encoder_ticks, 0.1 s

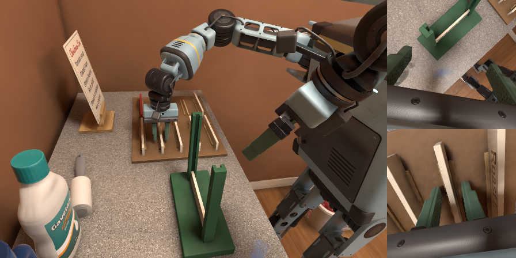R joints 112 32 -124 80 -75 65 132, 538 -244 43, 0 0 -100, 100 -1 0, 30. L joints -21 130 53 122 124 -56 3, 394 166 325, 27 -39 -88, -82 -58 1, 110. Torso joints 504. Base. Camera 604 456 550, -21 -80 -56, -98 21 7
3321,2412,634,2958,1200,2782,3551,30,1809,3523,2656,3431,3459,1411,2086,110,504,0,0,2048

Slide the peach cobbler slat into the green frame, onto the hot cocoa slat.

3321,2408,633,2953,1202,2787,3551,0,1809,3523,2656,3431,3459,1411,2086,110,504,0,0,2048
